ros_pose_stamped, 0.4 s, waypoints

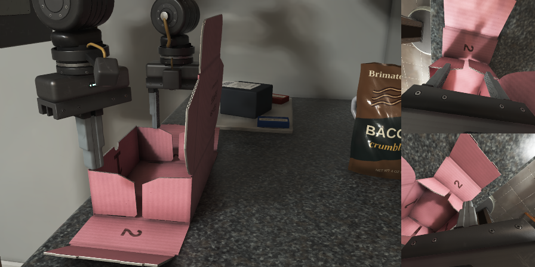R 465 -186 119, 2 3 -100, -40 -92 -4, 0. L 465 105 88, 0 -1 -100, 99 15 0, 79. Base. Camera 787 -646 333, -32 89 -31, 94 34 0
right_pose: {position: {x: 0.4647, y: -0.1864, z: 0.1194}, orientation: {x: -0.979, y: 0.205, z: -0.007, w: 0.017}}
right_gripper: {position: 0.0000}
left_pose: {position: {x: 0.4655, y: 0.1046, z: 0.0882}, orientation: {x: 0.653, y: 0.758, z: -0.001, w: 0.004}}
left_gripper: {position: 0.0791}
base: {forward: 0.0000, left: 0.0000, turn_left: 0.000}

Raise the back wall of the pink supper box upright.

right_pose: {position: {x: 0.5078, y: -0.2731, z: 0.1083}, orientation: {x: -0.995, y: -0.074, z: -0.039, w: -0.049}}
left_pose: {position: {x: 0.4660, y: 0.1054, z: 0.0811}, orientation: {x: 0.652, y: 0.758, z: -0.004, w: -0.002}}
left_gripper: {position: 0.0792}
